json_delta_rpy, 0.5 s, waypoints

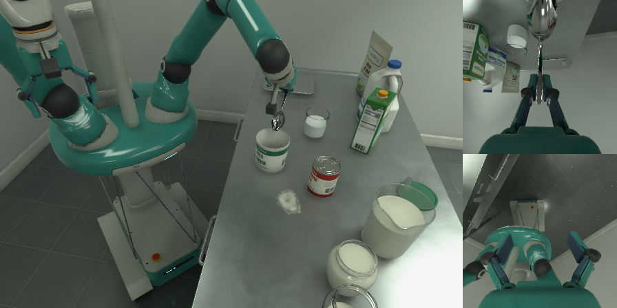R 399 -192 337, 0 0 -100, 0 -100 0, 96. L 451 371 228, -36 63 -69, -87 -50 0, 10. Camera 1008 -213 667, -62 43 -66, 56 83 1

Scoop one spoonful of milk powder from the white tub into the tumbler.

{"right": {"position": {"x": 0.1, "y": -0.2, "z": -0.1}}, "left": {"position": {"x": 12.0, "y": -21.5, "z": -46.6}, "rotation": {"roll": 9.1, "pitch": 5.1, "yaw": -0.1}, "grip": 0.07}}
